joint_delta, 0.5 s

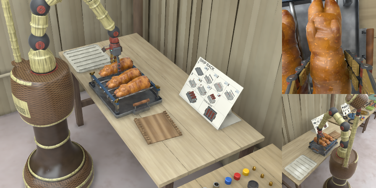R joints 30 11 40 100 -6 28 -2, 441 -257 143, -2 -5 -100, 39 92 -5, 74. Torso joints 282. Base. Camera -1076 -1767 1462, 62 53 -58, 65 -76 0

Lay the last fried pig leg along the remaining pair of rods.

R507520516494522460482495 B500500500
